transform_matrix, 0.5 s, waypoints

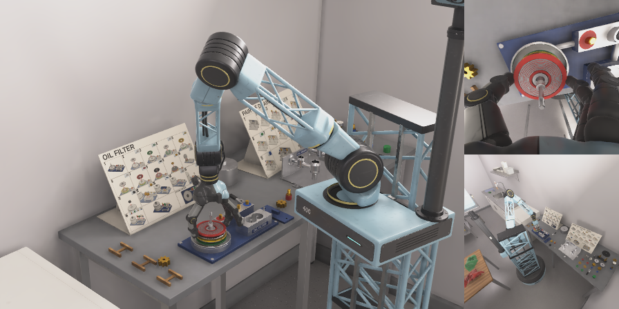R 299 -399 77, -4 -1 -100, -100 0 4, 98, tips 0 -64 175, 30 94 176, 0 57 178, -30 95 176. Base. Camera 1289 1243 1209, -50 -76 -41, -84 54 1
matrix: 0.000 -0.999 -0.041 0.299 -1.000 0.000 -0.006 -0.399 0.006 0.041 -0.999 0.077; gripper: 0.098; thumb: 0.000 -0.064 0.175; index: 0.030 0.094 0.176; middle: 0.000 0.057 0.178; ring: -0.030 0.095 0.176
base: 0.000 0.000 0.000

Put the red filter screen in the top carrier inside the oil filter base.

matrix: 0.000 -0.999 -0.038 0.299 -1.000 0.000 -0.008 -0.398 0.008 0.038 -0.999 0.072; gripper: 0.083; thumb: 0.000 -0.058 0.176; middle: 0.000 0.048 0.178
